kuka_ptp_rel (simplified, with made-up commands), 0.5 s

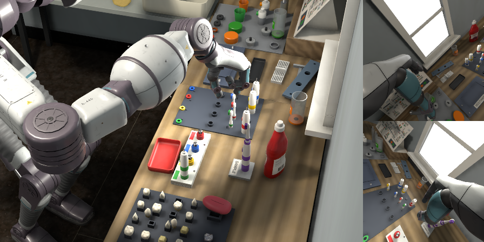R joints 123 20 -87 109 64 -66 46, 665 192 186, -2 -1 -100, 68 74 -2, 16, tips 22 32 153, 23 84 155, 9 54 93. L joints 20 66 56 113 77 -97 3, 513 652 318, 0 0 -100, -100 0 0, 119, tips 21 13 152, 30 -130 154, 6 -130 154. Torso joints 291. Camera 1278 -934 1269, -41 60 -68, 83 55 -2

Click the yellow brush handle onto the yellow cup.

R: PTP_REL {A1 -2.28, A2 -12.78, A3 -1.98, A4 -11.86, A5 -3.42, A6 1.49, A7 0.63}
R: GRIP(15.5)
L: PTP_REL {A1 -0.03, A2 -0.02, A3 -0.10, A4 0.03, A5 -0.06, A6 0.06, A7 0.02}
